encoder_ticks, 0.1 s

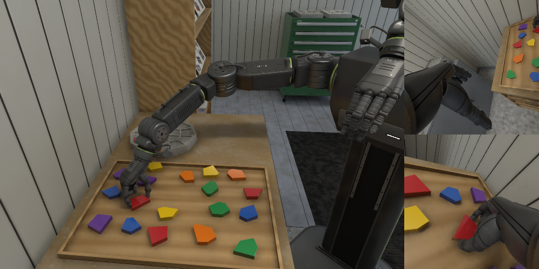R joints 86 48 -105 57 100 -35 14, 684 -374 23, 1 19 -98, 100 -5 0, 28, tips 12 11 105, 13 67 106, 5 37 62, -8 34 56, -18 33 50. L joints 155 30 -113 121 106 -71 84, 409 43 341, 0 0 -100, -100 0 0, 81, tips 13 10 103, 18 -89 104, 3 -90 105, -11 -90 102, -24 -88 86. Torso joints 666. Base. Camera 925 204 586, -55 -66 -51, -76 65 -1
3027,2596,849,2702,3189,1655,2203,28,12,11,105,13,67,106,5,37,62,-8,34,56,-18,33,50,3807,2388,760,3427,3257,1244,3005,81,13,10,103,18,-89,104,3,-90,105,-11,-90,102,-24,-88,86,666,0,0,2048

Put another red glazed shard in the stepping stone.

3027,2596,849,2702,3188,1656,2203,13,13,18,104,13,59,104,5,37,61,-8,34,54,-18,33,49,3807,2388,760,3427,3257,1244,3005,81,13,10,103,18,-89,104,3,-90,105,-11,-90,102,-24,-88,86,666,0,0,2048
